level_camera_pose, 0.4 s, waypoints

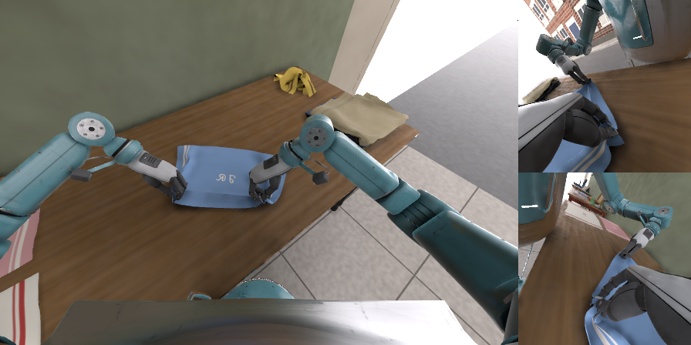R 14 436 223, -1 98 -20, -100 -1 2, 0, tips 18 50 121, 22 63 125, 4 43 123. L -244 436 228, 0 98 -20, -100 0 1, 0, tips 16 -49 122, 21 -62 124, 4 -55 125. Base. Head 0 55. Camera 1278, 0 82 57, 100 0 0
R503609306499598480400499502000t500500500i500500500m500500500 L439609307500598480400500501000t500500500i500500500m500500500 B500500500 E500500

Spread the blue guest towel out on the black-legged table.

R504612304500599487400500502000t502525484i498478491m501494495 L439612305500599487400500501000t505470481i499518492m501513493
